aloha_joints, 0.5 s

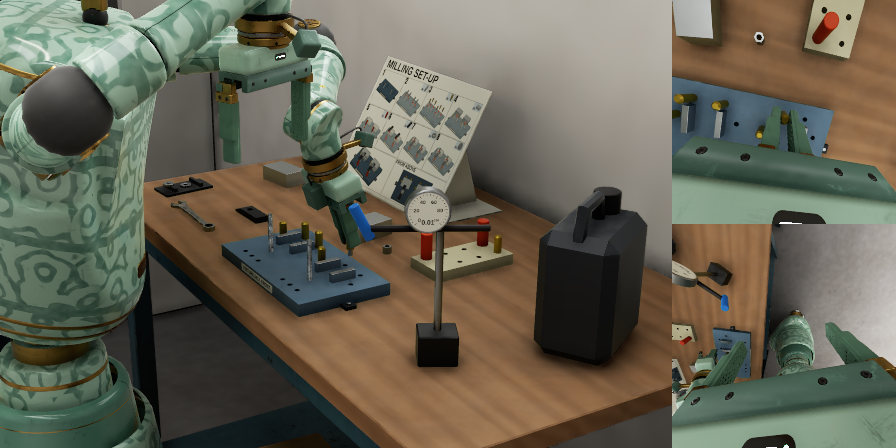R joints 148 67 -100 112 -119 147 -152, 397 -334 333, -1 0 -100, -61 -79 0, 110. L joints 105 11 -100 103 109 -109 -21, 488 23 70, 26 15 -95, 52 -86 0, 11. Torso joints 225. Base. Camera 525 -1628 716, -3 93 -35, 100 3 -1
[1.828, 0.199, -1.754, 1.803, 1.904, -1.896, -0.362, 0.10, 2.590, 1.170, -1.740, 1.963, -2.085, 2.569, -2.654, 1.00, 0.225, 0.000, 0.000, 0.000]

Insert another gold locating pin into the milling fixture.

[1.809, 0.197, -1.770, 1.823, 1.882, -1.886, -0.338, 0.00, 2.589, 1.170, -1.739, 1.964, -2.085, 2.569, -2.654, 1.00, 0.225, 0.000, 0.000, 0.000]
